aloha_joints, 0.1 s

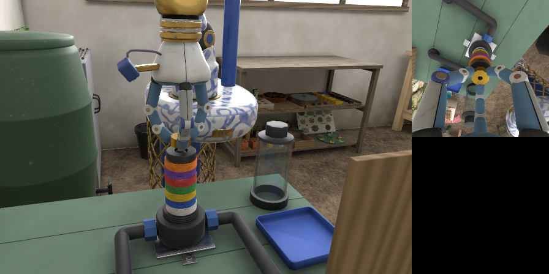R joints 56 38 55 98 -36 63 -168, 513 -137 200, 0 -1 -100, -100 3 0, 26, tips 0 -21 146, 18 10 145, -19 10 145. Torso joints 559. Base. Camera 978 -230 386, -89 26 -37, 27 96 3
[0.971, 0.670, 0.966, 1.702, -0.620, 1.103, -2.927, 0.18, 0.000, -0.021, 0.146, 0.018, 0.010, 0.145, -0.019, 0.010, 0.145, 0.559, 0.000, 0.000, 0.000]

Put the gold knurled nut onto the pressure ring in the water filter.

[0.961, 0.673, 0.951, 1.707, -0.620, 1.089, -2.892, 0.07, 0.000, 0.001, 0.134, -0.006, -0.004, 0.130, 0.008, -0.006, 0.127, 0.559, 0.000, 0.000, 0.000]
